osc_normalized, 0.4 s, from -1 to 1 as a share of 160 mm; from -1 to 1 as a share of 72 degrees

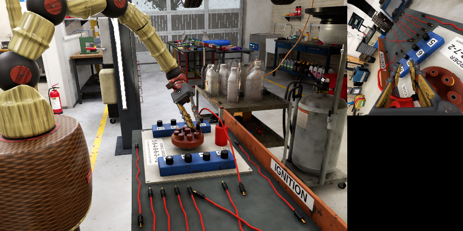R 596 180 156, 22 -79 -58, -74 25 -62, 26. Base. Camera 479 -814 548, 3 94 -34, 100 -5 -4

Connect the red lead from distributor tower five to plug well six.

[0.120, -0.321, 0.002, 0.191, -0.143, -0.335, 0.61, 0.000, 0.000, 0.000]
